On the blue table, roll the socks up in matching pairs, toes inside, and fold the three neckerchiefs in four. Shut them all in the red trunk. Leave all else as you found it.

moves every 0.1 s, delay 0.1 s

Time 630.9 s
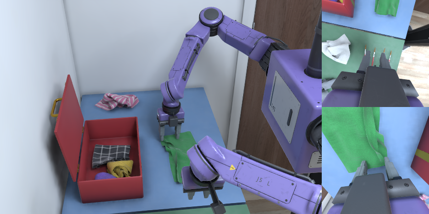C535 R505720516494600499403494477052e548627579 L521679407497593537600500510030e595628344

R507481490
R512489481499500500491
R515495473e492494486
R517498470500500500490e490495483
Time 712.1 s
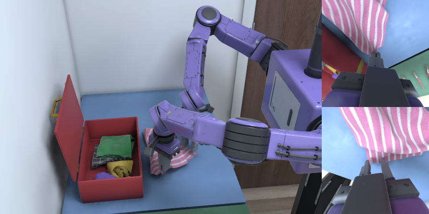C535 R524718495500600501426499567032e542621566 L500709462500600500574500432003e544624397

R501513499
R500512500
hold
R500505500500500500497
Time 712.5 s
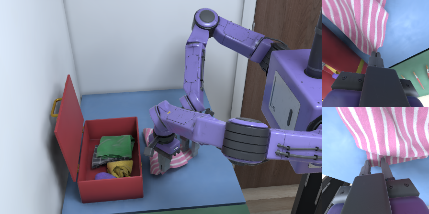C535 R525722494500600501426499567032e540623564 L500709462500600500574500432003e544624397

R500502500500500500496
hold
R500502501500500500503
hold
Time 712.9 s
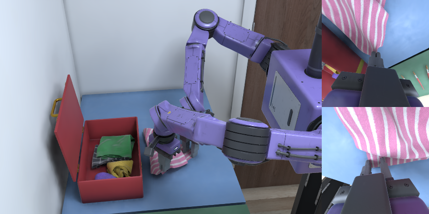C535 R525723494500600500426500567030e540623564 L500709462500600500574500432003e544624397

hold
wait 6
R500502501500500500493
R499502501
R499502502500500500490
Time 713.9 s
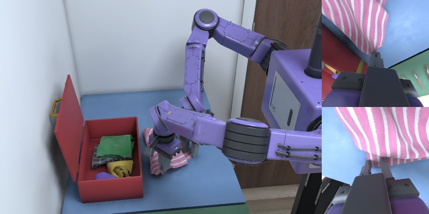C535 R525723494500600500426500567025e541623564 L500709462500600500574500432003e544624397

R498502502
R498502502500500500491
R498502502
R498502503500500500497
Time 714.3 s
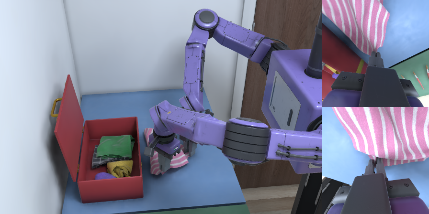C535 R524723495500600500426500567011e541624565 L500709462500600500574500432003e544624397

R498502503
hold
hold
hold
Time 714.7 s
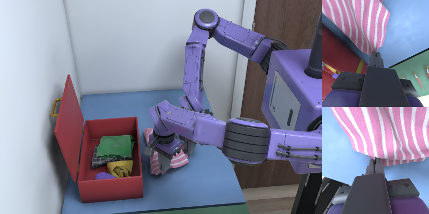C535 R524723495500600500426500567007e541624565 L500709462500600500574500432003e544624397

R499502501
R499502501501500500495
hold
hold
hold
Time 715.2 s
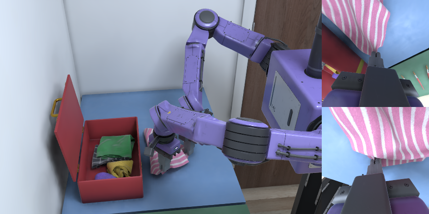C535 R524723495500600500426499567002e541623565 L500709462500600500574500432003e544624397

R500491505500498500500 L503494499500498500500
R501480508500495500500 L506488499500496500500
R502469511500493500500 L509483498500494500500
R503465512500492499500e517487520 L511481498499494500500
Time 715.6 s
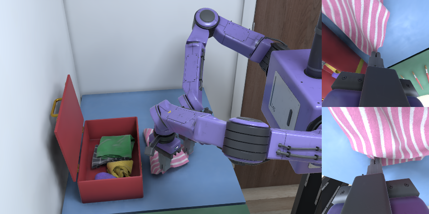C535 R523719497499600500424499565002e543621568 L501707462500600501575501434003e545622396

R503464513501492499500e517489520 L512480497499494500500
R502465513501491499500 L512480497500493499500
R502465512501490500500 L513478498500491499500
R503465512500488500500 L516476499500489499500
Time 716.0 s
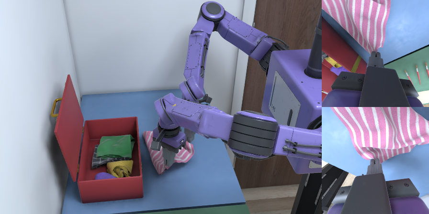C535 R524709500500600500419500559002e547618572 L505702461500600500579500439003e547618395

R504465512500487500500 L519473500500488500500e512480494
R504465513500486500500 L520472500500487500500
R504466513500486500500 L520472500500486500500
R503466513501486499500e517497516 L519472500500486500500
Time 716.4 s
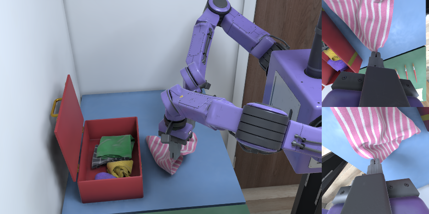C535 R525697505499600500411499546002e555615580 L511692461500600500587501451003e552609392

R503466513501486499500 L520472500500486500500
R503465513501486500500 L520472500500486499500
R504466513500486500500 L520472500500486499500
R504465512500486500500 L520472500500486499500
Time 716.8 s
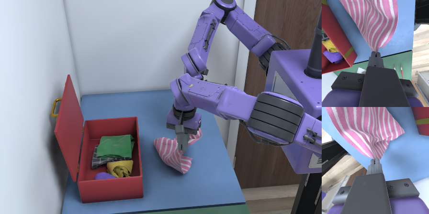C535 R526687509500600501406500533002e559614583 L516685461499600500593501463003e556604391

R504467511500486499500 L520471500500486500500
R503467509500486498500 L521470501500485500500e519481498
R503468508500486498500 L521470502500484500500
R503467507500486498500 L521470502500484499500
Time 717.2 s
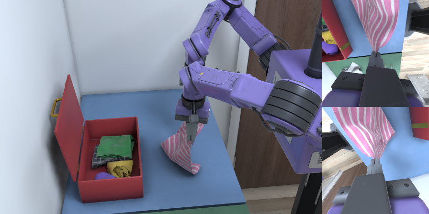C535 R527675513501600500401500517002e565612587 L523674461499600500598501481003e564596390

R504468508500486497500e507497503 L522470502500484499500
R504468508500486497500e506497502 L522470502500485499500
R503468507500486497500 L522470502500485500500
R503470507500486498500 L521472502500485500500
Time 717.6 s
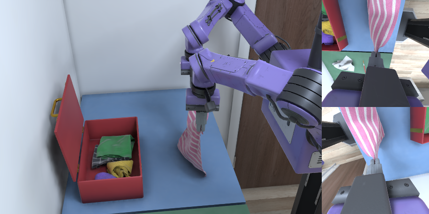C535 R529665515503600500400503501002e568611588 L530665462500600500600500498003e571590390

R502478505500490499500 L515479502500489500500
hold
hold
R499499500 L500499500
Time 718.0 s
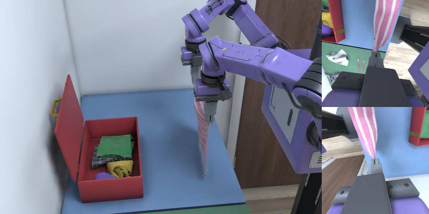C535 R529658516504600501401504491002e569610588 L535658462499600500600501509003e576587391

hold
hold
hold
hold
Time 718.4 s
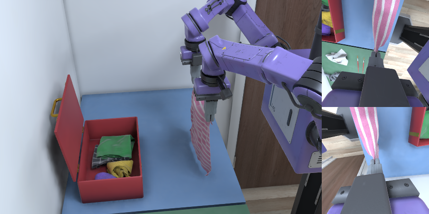C535 R529658516505600501401505491002e569610588 L535658462500600500600500509003e576587391

hold
hold
hold
hold
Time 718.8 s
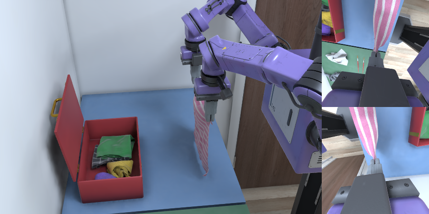C535 R529658516505600501401505491002e569610588 L535658462500600500600500509003e576587391

hold
hold
hold
hold
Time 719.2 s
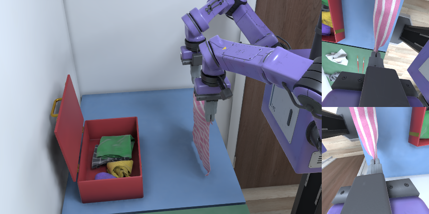C535 R529658516504600501401505491002e569610588 L535658462500600500600500509003e576587391

hold
hold
hold
hold
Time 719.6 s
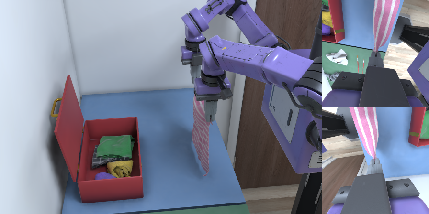C535 R529658516504600501401505491002e569610588 L535658462500600500600500509003e576587391

hold
hold
hold
hold
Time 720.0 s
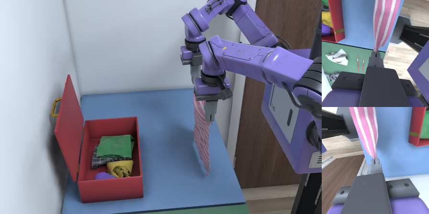C535 R529658516504600501401505491002e569610588 L535658462500600500600500509003e576587391

hold
hold
hold
hold
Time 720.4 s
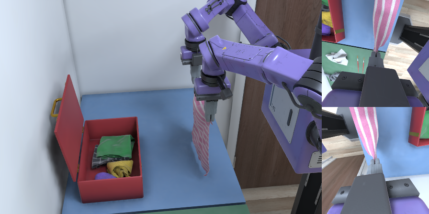C535 R529658516504600501401505491002e569610588 L535658462500600500600500509003e576587391

hold
hold
hold
hold
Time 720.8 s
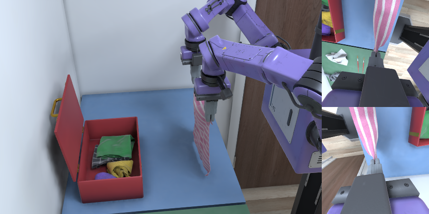C535 R529658516504600501401505491002e569610588 L535658462500600500600500509003e576587391

hold
hold
hold
hold
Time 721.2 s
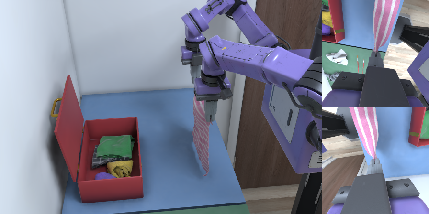C535 R529658516504600501401505491002e569610588 L535658462500600500600500509003e576587391

hold
hold
hold
R500503502500500501500 L499503499
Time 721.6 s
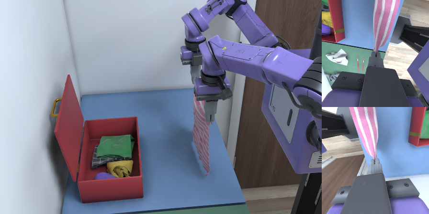C535 R529658516504600501401505491002e569610588 L535658462500600500600500509003e576587391

R499506503500500502500 L499506498
R498508505500500504500 L498508497
R496510504500500505500 L497509497
R493514503500499506500 L493514497499500503500
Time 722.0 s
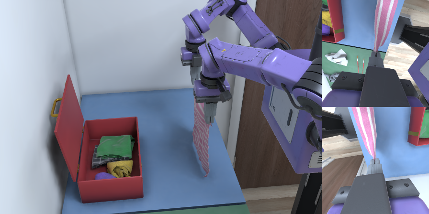C535 R529660518501600501400501491002e570612590 L534660461500600500600500509003e575587390

R488519501499499508500 L489519497499500506500
R485522499499500509500 L486523498499500508500
R483524499499500509500 L484524498499500509500e493504502
R482523498499500508500 L482523498499500508500
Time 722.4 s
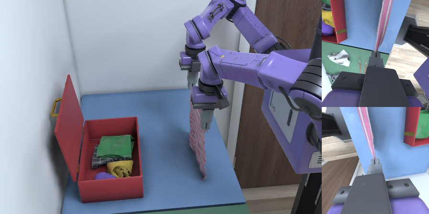C535 R524667518493600500401493491002e569615591 L530667461493600499599507509003e574588391

R480522498499500507500 L481522498499500507500
R479520498499500507500 L479520498500500507500
R478519498499500506500e491511500 L478520498500500506500
R479519498500500506500 L478519498500500506500
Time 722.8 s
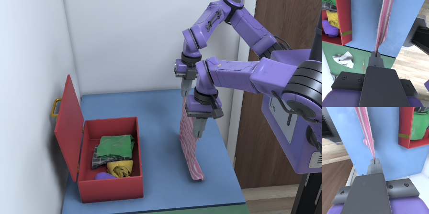C535 R518674517486599499402485491002e567618591 L524674460486599499599515509003e571590392

R479519498500500506500 L478519497499500506500
R479519498500500506500 L479519497499500506500
R479519498499500506500 L479519498500500506500
R479520498499500505500 L479520498500500505500
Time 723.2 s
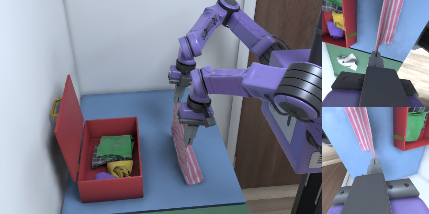C535 R512679517480598499402480491002e564620591 L518679459480598498598520509003e568591394

R479520498499500504500 L479520498500500504500
R478521498500500503500 L478520497e486511505
R478521498500500503500 L479521498500500503500e485512505
R478521498500500503500 L479521498500500503500e485513505
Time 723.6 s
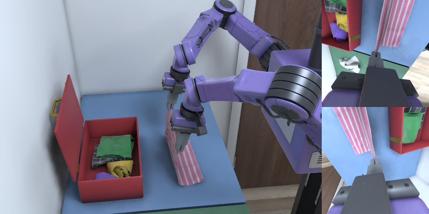C535 R505685516476597498403476491002e561622589 L511685459477597498597524509003e564593396

R479521498500500503500 L479521498500499503500
R479521498499500503500 L479521498500500503500
R480519498 L480519498500500503500
R486514499500500502500 L485515498
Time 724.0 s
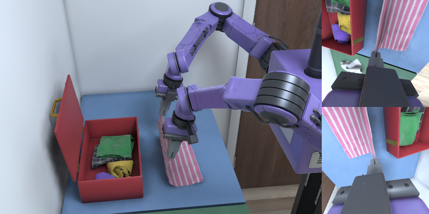C535 R497693515474596498404473491002e556625586 L503693458474596498596527509003e559599399

R492508499
hold
hold
hold
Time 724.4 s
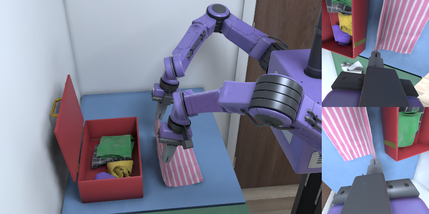C535 R495695515473596498404472491002e555625585 L501695458472596498596528509003e557600399

hold
R503503500500498497500 L506503500500499497500
R506507500500497494500e497505499 L512507501501497493500
R508510500501496491500e495505497 L517510502501496490500
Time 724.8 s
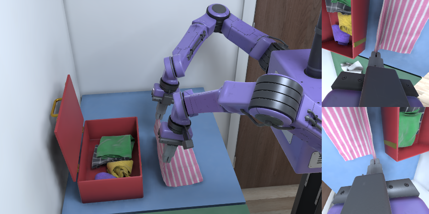C535 R496696515475597498404475490002e555626585 L503696458475597497596525510003e557600399

R510512500501497489500e494505496 L519512502501496489500
R515514501502497487500 L521514502501497487500
R521516502502499485500 L524516502502499485500
R525517503502499484500 L526517502503500483500
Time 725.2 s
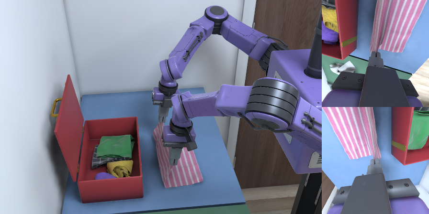C535 R499699515486599499402486486002e553627584 L508700458486599498598514514003e556602399

R527518503502500483500 L527519503503500483500
R527520502503500482500 L527521503503500482500
R526523502503500481500 L527523503502500482500
R526525502503500481500 L526525502502500481500e485527496
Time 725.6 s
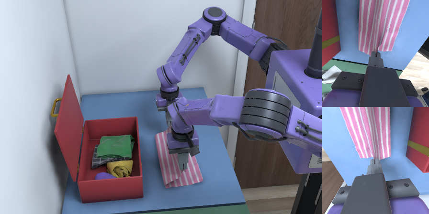C535 R509706516507600502401507486002e550628582 L517707460507600501599493514003e551609397

R524525502502500482500 L525525502502500482500
R518524502502500488500e492513495 L519524502
R512522501501500494500 L512522501
R507521501500500500500 L507521500500500500500
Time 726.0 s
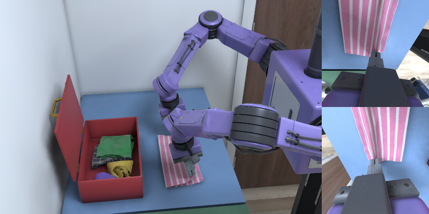C535 R515714516522597504404523486002e547631579 L524714460522597503596477514003e547616397

R504519501 L504519500500500502500
R502514501499500502500 L502514500
hold
R500503500500500501500 L500503500
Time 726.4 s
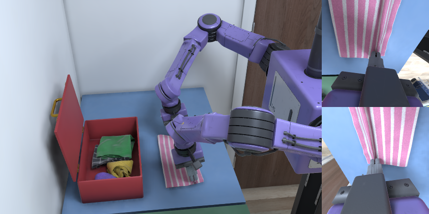C535 R516719517521598503403521486002e547633580 L525719460521598503597479514003e546618398

hold
hold
hold
R500502500499500505500 L500502500499500505500
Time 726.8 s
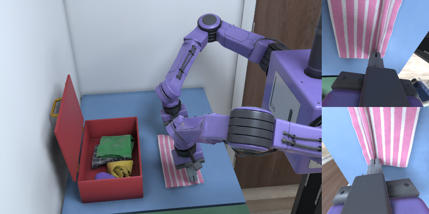C535 R516720517520598503403520486002e547634580 L525720460521598503597479514003e546618398

R500505500499500510500 L500505500499500511500
R500507500498500515500 L501507500498500515500
R501507500498500516500 L501507500498500516500
R501505500498500512500 L501505500498500512500
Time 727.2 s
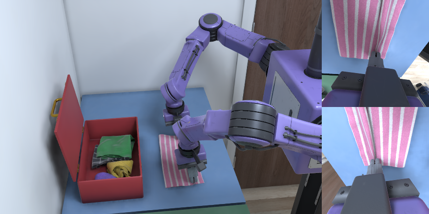C535 R516721517507600502401508486002e550634583 L525722460508600501599492514003e548613401

hold
hold
R499501500500500501500
hold
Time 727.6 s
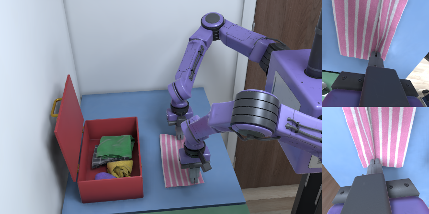C535 R516722517502600501401502486002e551634585 L525722460502600500599498514003e549611403

hold
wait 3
R501501500500500500510 L501501500500500500510
R503501500500500500508 L503501500500500500508
R505501500500500500507 L504501500500500500506
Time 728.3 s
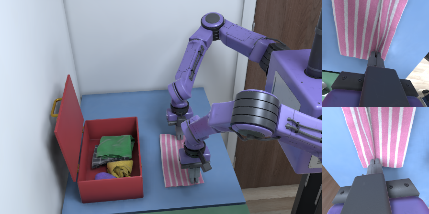C535 R516722517501600501401502486012e551634585 L525722460502600500599498514012e549611403

R506500501 L506501501
R506500501500500500508 L506501501500500500511
R506501501 L506501501
R507501501500500500507 L506501501500500500508
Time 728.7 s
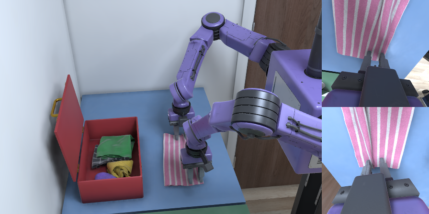C535 R518722517501600501401501486026e552634585 L527722460501600500599499514026e549610404

R507501501 L507501501
R506500501 L506501501
hold
hold
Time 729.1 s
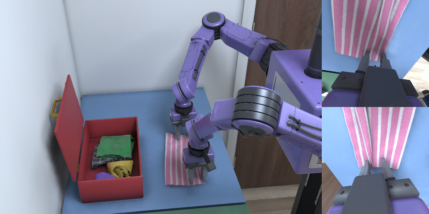C535 R520722517501600501401501486033e553634586 L529722461501600500599499514034e550609404

hold
hold
R500495500 L500495500
R500489500 L501488500
R500483500 L500480500
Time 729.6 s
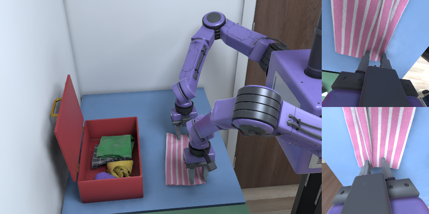C535 R520721517501600501401502486033e553633587 L529722461501600500599499514034e550608404

R500479499 L500475500
R500478499 L500472500
R499479500500501500500 L500471499
R498484500500507500500 L498474494502500500500
